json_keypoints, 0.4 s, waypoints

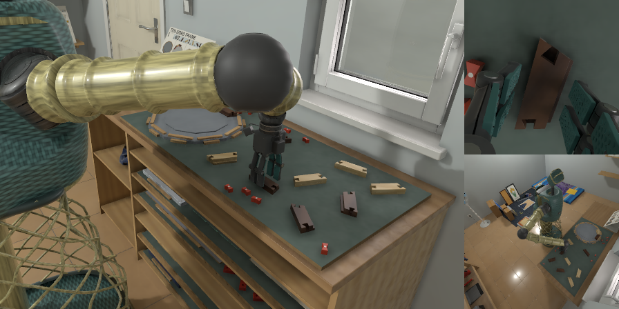R 613 -357 47, 0 0 -100, 100 9 0, 54. Base. Camera -25 -1106 625, 50 73 -46, 84 -54 5
{"arm": {"points": [613.0, -356.3, 166.9, 575.8, -359.8, 47.0, 649.8, -353.2, 46.9]}, "base": [0.0, 0.0, 0.000]}

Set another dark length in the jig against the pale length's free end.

{"arm": {"points": [612.7, -355.8, 160.8, 575.6, -359.3, 40.9, 649.6, -352.7, 40.8]}}
